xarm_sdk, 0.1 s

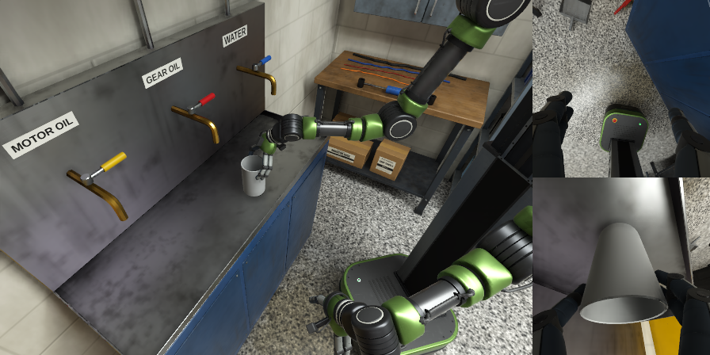R 656 -365 131, 48 13 -87, -27 96 0, 86, tips 0 -51 145, 12 51 147, -12 52 147. L 589 229 99, 10 -7 -99, 13 -99 8, 126, tips 0 75 145, 12 -74 147, -12 -74 147. Camera 793 437 894, -16 -69 -71, -97 22 0
right.set_servo_cartesian([655.8, -365.5, 130.7, -179.8, 29.7, -164.0])
right.set_gripper_position(577)
right.move_thumb(0.0, -51.5, 145.5)
right.move_index(11.5, 51.1, 146.6)
right.move_middle(-11.5, 51.5, 146.5)
left.set_servo_cartesian([588.9, 229.3, 98.5, 175.2, -4.9, 7.8])
left.set_gripper_position(850)
left.move_thumb(0.0, 75.2, 145.4)
left.move_index(11.5, -74.1, 146.5)
left.move_middle(-11.5, -74.1, 146.5)

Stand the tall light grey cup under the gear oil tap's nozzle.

right.set_servo_cartesian([721.3, -364.0, 130.5, -179.9, 29.6, -162.5])
right.set_gripper_position(479)
right.move_thumb(0.0, -36.5, 145.4)
right.move_index(11.5, 39.1, 146.6)
right.move_middle(-11.5, 39.5, 146.6)
left.set_servo_cartesian([589.1, 229.2, 98.4, 175.1, -5.0, 7.8])
